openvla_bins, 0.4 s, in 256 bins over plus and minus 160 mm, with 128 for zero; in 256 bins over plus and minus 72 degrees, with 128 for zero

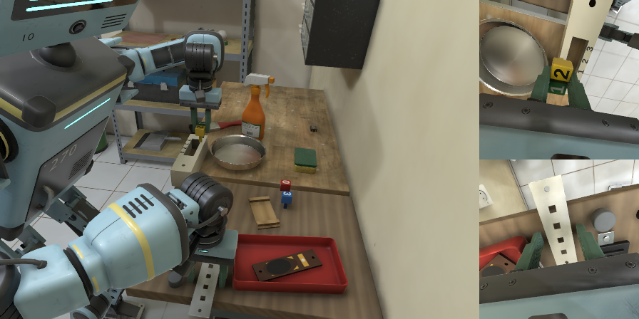R -66 239 632, -5 84 54, -99 -11 9, 53. L -114 -94 932, -5 84 54, -99 -11 9, 27. Base. Camera 563, 4 -84 -55

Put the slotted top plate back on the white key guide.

128 130 129 128 128 128 122 128 128 128 128 128 128 47 128 128 128
